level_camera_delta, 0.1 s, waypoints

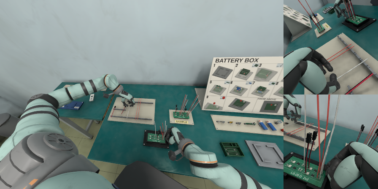R 75 507 163, -52 84 18, 21 -8 98, 0, tips 18 37 68, 14 42 105, 5 37 63. L -125 500 347, -2 96 -27, -100 0 8, 2, tips 14 -29 90, 15 -49 92, 6 -37 62. Base. Head 29 39. Camera 532, -7 75 66, 100 9 0

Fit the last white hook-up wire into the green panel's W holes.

R500502501499499500500t500501500i498511502m500500500 L498520500500500500499t500499500i500500500m500500500 B500500500 E498501
